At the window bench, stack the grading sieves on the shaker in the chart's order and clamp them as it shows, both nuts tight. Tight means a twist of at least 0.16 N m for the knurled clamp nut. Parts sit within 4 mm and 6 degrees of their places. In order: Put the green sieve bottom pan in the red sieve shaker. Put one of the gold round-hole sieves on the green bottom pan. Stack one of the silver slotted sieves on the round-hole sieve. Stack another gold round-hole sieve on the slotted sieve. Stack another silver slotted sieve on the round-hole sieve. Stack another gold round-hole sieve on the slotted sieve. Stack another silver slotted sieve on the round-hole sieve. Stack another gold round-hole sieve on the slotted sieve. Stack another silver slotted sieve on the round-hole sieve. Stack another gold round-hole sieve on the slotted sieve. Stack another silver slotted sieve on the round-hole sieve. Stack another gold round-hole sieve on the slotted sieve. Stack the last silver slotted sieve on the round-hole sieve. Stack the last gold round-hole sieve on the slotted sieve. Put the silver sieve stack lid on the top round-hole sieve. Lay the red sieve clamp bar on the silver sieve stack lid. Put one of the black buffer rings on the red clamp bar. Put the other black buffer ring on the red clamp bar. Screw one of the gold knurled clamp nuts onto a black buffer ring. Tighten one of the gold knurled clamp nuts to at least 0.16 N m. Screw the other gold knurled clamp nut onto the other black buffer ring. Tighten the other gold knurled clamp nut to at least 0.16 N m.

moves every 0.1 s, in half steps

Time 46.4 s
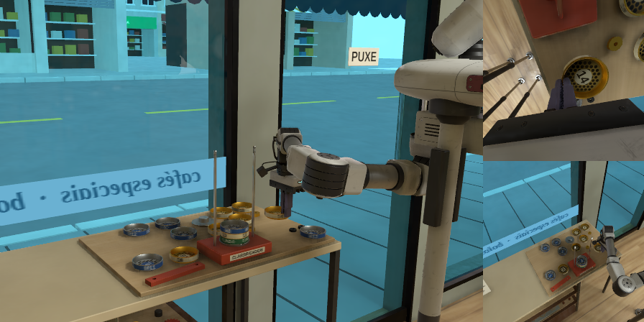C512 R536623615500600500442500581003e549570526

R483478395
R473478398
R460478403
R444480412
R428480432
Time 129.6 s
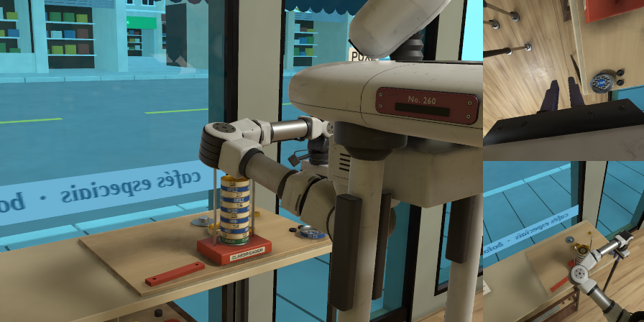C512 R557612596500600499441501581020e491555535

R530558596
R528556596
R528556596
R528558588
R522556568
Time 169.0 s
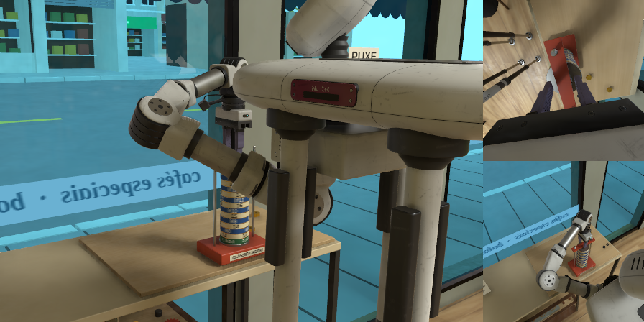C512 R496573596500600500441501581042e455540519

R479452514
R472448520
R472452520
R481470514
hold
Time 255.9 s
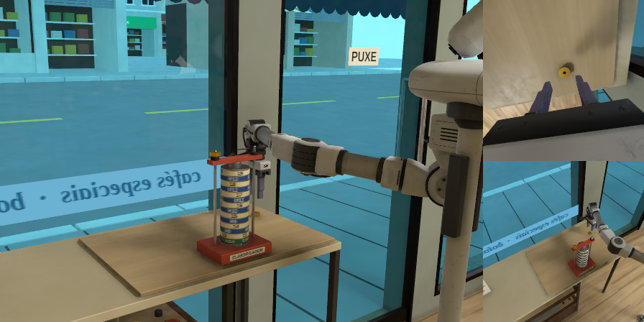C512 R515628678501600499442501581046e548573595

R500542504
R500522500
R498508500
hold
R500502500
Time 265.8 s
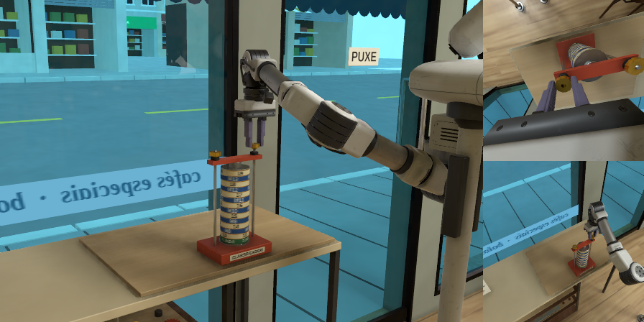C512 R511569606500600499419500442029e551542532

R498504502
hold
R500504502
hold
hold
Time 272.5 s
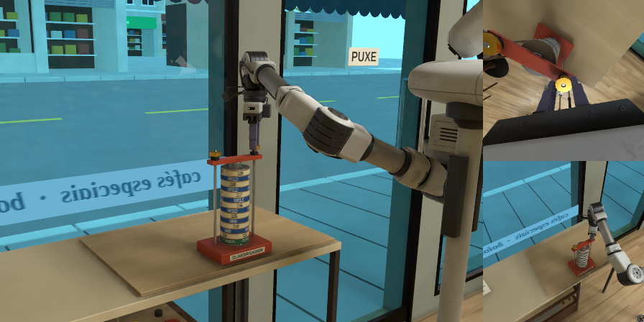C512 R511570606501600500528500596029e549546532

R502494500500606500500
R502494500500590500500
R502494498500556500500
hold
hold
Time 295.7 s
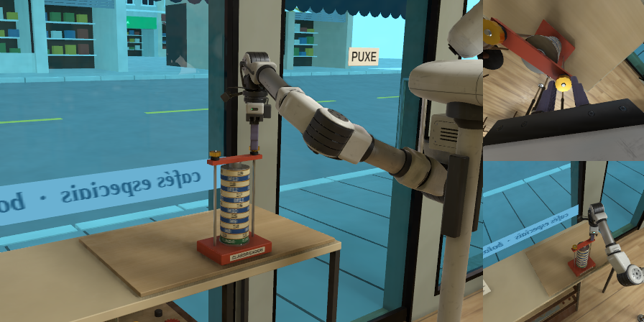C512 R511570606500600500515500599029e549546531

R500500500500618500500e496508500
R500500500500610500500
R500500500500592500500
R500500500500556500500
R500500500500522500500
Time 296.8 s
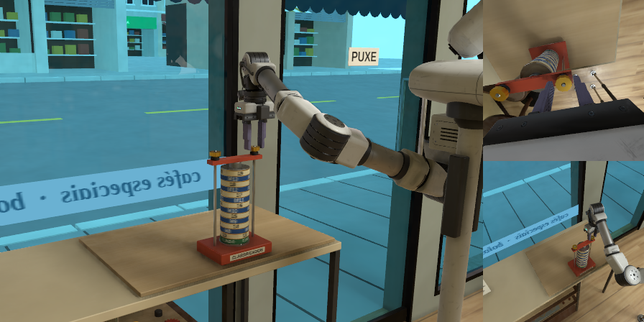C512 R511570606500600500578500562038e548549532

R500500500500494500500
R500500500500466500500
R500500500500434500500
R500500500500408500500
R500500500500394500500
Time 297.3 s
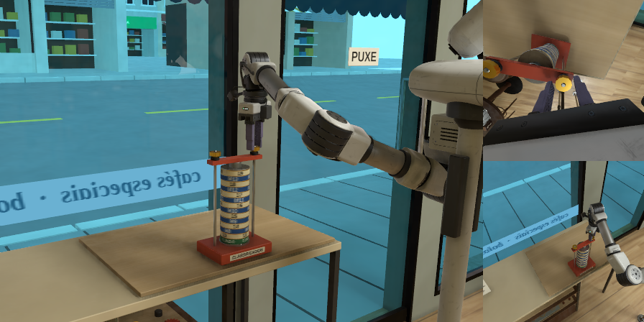C512 R511570606500600500539500592038e549547532

R500500500500388500500
R500500500500386500500
R500500500500386500500e518466494
R500500500500386500500e510480495
R500498500500386500500e504494498
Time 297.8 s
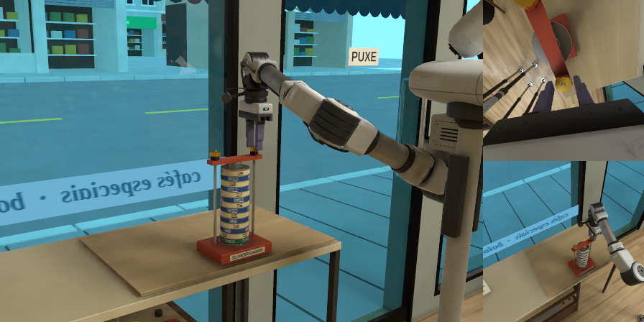C512 R511570606500600500444500583038e552540531

R500500500502386500500e502498498
R500500500500386500500e500502500
R500500500500388500500
R500500500500388500500e498502500
R500500500500386500500e498502498
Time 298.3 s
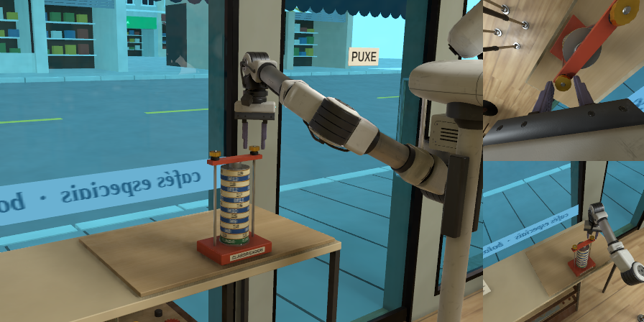C512 R511570606500600500400500497038e552540531

R500500500500386500500e500500500
R500500500500386500500e498502500
R500500500500386500500
R500500500500386500500e498502500
R500500500500386500500e500502500
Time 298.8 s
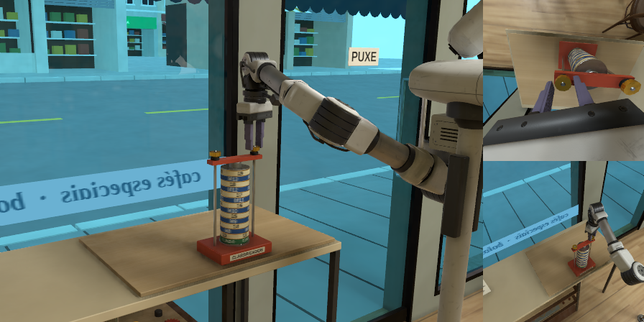C512 R511570606500600499449500414038e552540531

R502500500500386500500e500500498
R500500500500386500500e500502498
R500500500500386500500
R500502500500386500500e496506500
R500498500500386500500
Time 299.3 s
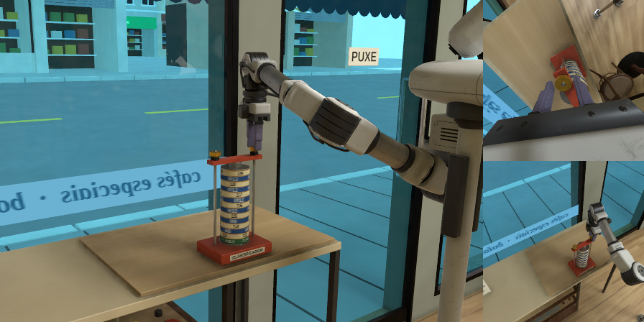C512 R511570606501600500545500411038e552540531

R500500502500388500500e496506500
R500500500500388500500e498504500
R500502500500398500500
R500500500500412500483e502496500
R500498500500446500500
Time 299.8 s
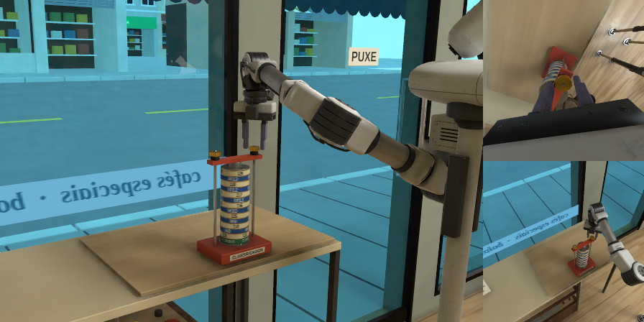C512 R511570606500600500597500477037e552540531

hold
hold
hold
hold
R500500500500534500500
R502500500500572500504
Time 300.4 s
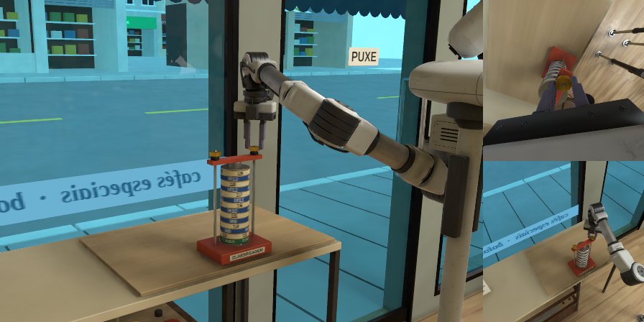C512 R511570606500600500594500466029e552541531

R502500500500600500500
R500500500500610500500
R500500500500616500500
R500500500500618500500e496506500
R500500500500618500500
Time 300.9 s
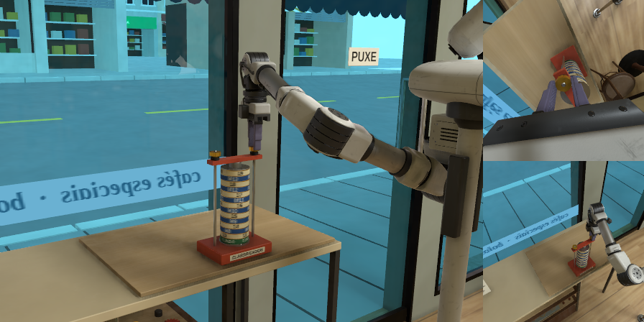C512 R511570606501600500524500403029e549546532

R500500500500618500500e502496500
R500500500500618500500e502498500
R500500500500618502500
R500500500500618500500e500498498
R500500500500618500500
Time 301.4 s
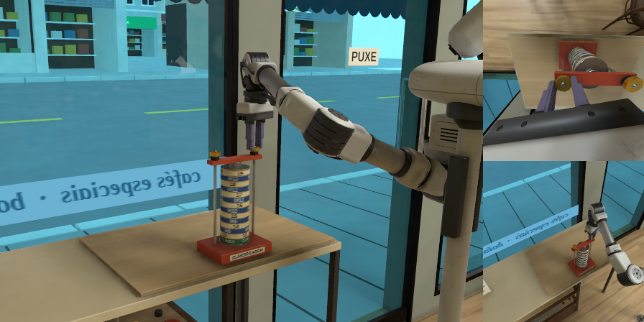C512 R511571606500600500428500430029e549546532

R500500500500618500500e498502500
R500500500500618500500e502496498
R500500500500618500500
R500500500500618500500e500500500
R500500500500618500500e500498500
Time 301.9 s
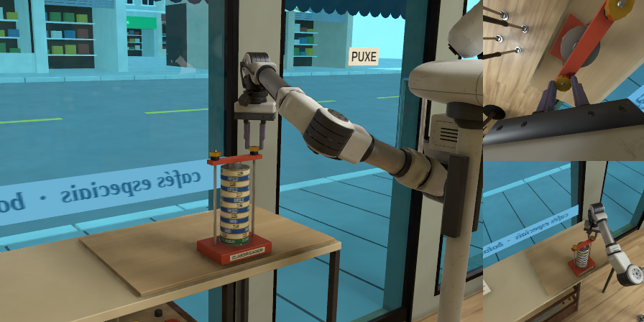C512 R511571606500600500404500526029e549546531

R500500500500618500500
R500500500500618500500e502496500
R500500500500616500500
R500500500500606502500e498504500
R500500500500594500500e504492498
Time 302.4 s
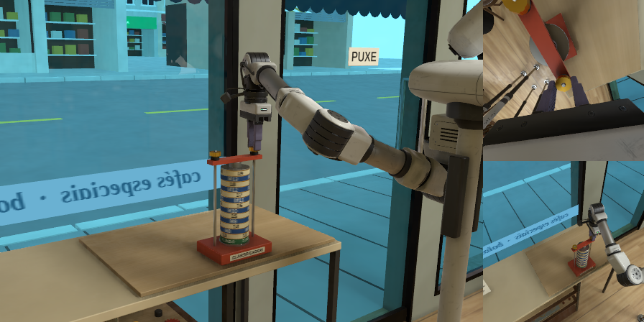C512 R511571606499600500469500595029e549547531

R500500500500574500500
R500500500500556500500
R500500500500542500500
R500500500500534500500
R500500500500528500500
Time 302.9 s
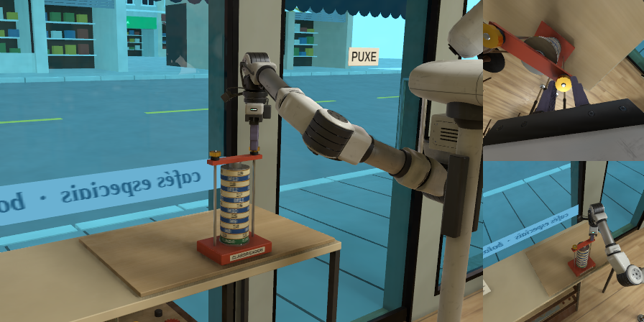C512 R511571606500600500511500599029e549547531

R500500500500522500500
R500500500500516500500
R502500500500512500500
R502500500500508500500
R500500500500508500500
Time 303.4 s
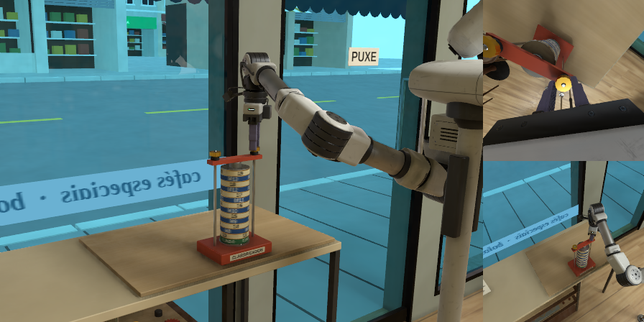C512 R511571606500600501521500598029e549547531

R500500500500508500500
R500500500500508500500
R500500500500508500500e504494498
R500500500500510500500e504492498
R500500500500508500500e504494498
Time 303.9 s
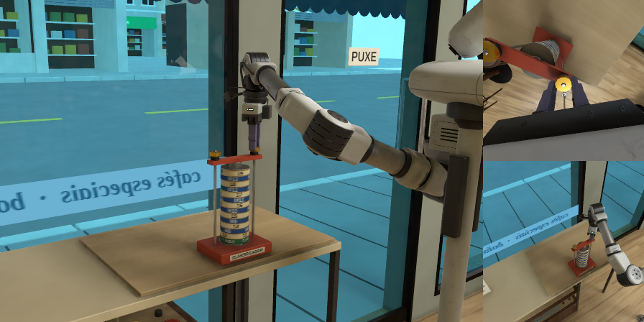C512 R511571606500600501527500596029e549547531

R500500500500508500500e502496500
R500500500500508500500e502496500
R500500500500510500500e502496498
R500500500500514500500e504492498
R500500500500518500500
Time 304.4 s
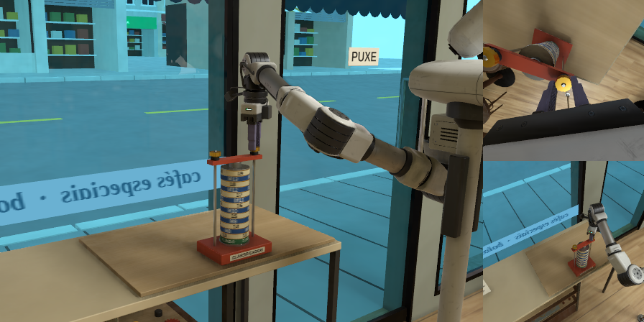C512 R511571606500600501535500594029e550545531

R500500500500516500500
R500500500500498500500
hold
hold
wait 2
R500498500500500500517
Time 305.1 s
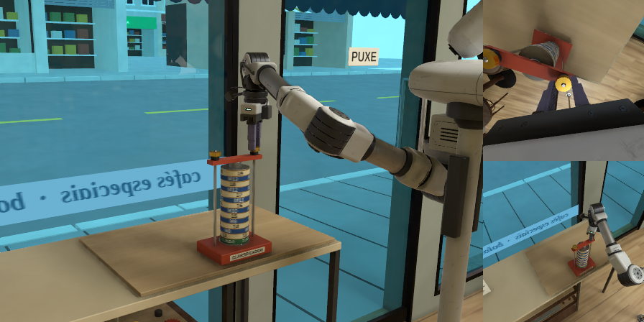C512 R511571606500600501535500594029e550545531

R500492500
R502468500
R510448501
R545452506498500500500
R581468509
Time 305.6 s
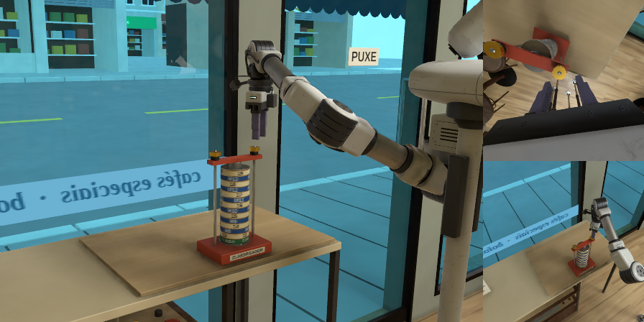C512 R517562607500600500535500594046e551541533

R601484509
R597490510e508498479
R577496508e503502488
R553498506
R528500504
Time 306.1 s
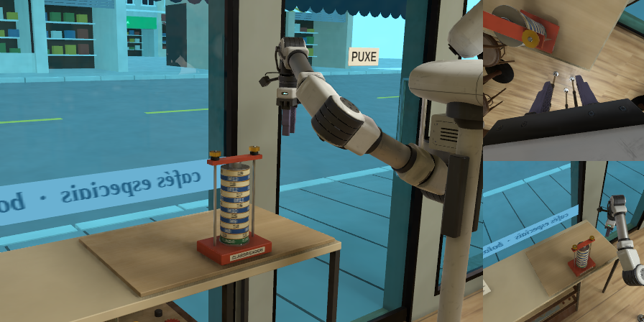C512 R536560609499600500535501594046e553539529

R510500501
hold
hold
hold
hold
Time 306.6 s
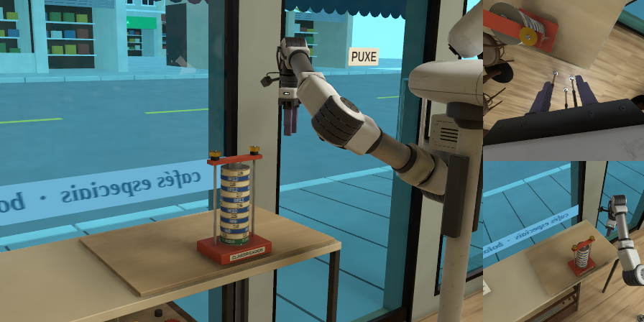C512 R536560609500600500535500594046e553539529

hold
hold
hold
hold
hold
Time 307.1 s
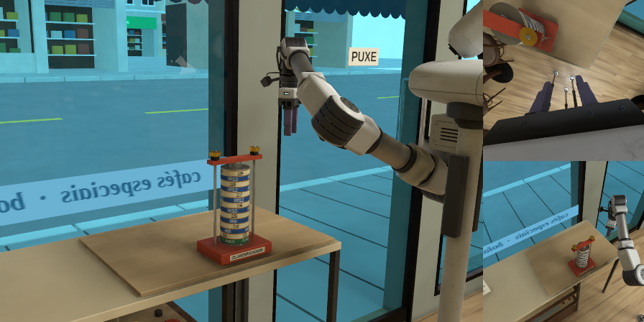C512 R536560609500600500535500594046e553539529

done
